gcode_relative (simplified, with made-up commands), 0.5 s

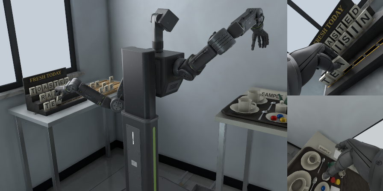R 359 -439 419, 0 0 -100, 100 0 0, 81, tips 13 -10 103, 18 89 104, 3 90 105, -11 90 102, -24 88 86. L -272 600 68, -17 45 -88, 10 -88 -47, 6, tips 13 -29 104, 20 -48 105, 6 -48 105, -9 -36 47, -18 -35 43. Base. Camera -1222 -1163 713, 67 67 -32, 70 -71 -3

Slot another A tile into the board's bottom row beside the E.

T2 G91 G1 X5.2 Y-3.9 Z-9.2 A0.3 B-0.3 C-0.1 S0.0
